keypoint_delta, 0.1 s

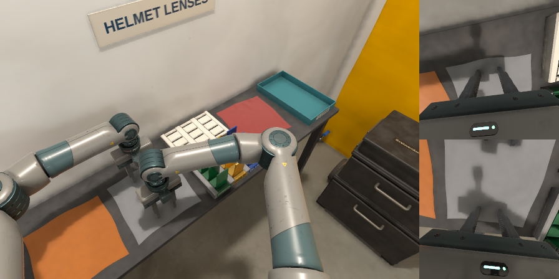R -142 810 382, 0 100 0, 79 0 61, 50. L -250 812 519, 0 100 0, 79 0 61, 50. Base. Camera 829, 1 76 65, 100 -1 0

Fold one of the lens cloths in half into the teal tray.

R500501500 L500501500499500499499500500 B500500500
